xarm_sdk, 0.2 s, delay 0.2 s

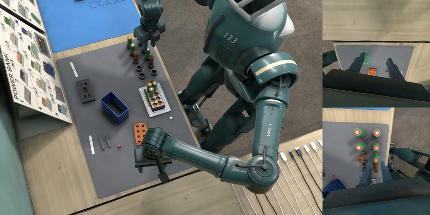R 293 -184 97, -1 0 -100, -97 -26 1, 26. L 457 296 137, 0 1 -100, 98 -22 0, 62. Base. Camera 662 723 1432, -21 -42 -88, -93 35 6
right.set_servo_cartesian([292.8, -184.3, 97.4, 179.6, 0.0, -75.1])
right.set_gripper_position(200)
left.set_servo_cartesian([457.0, 296.2, 137.3, -179.8, -0.3, 77.2])
left.set_gripper_position(478)
base.move(0.0, 0.0, 0.0)

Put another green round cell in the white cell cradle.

right.set_servo_cartesian([291.6, -184.5, 71.7, 179.6, 0.0, -75.1])
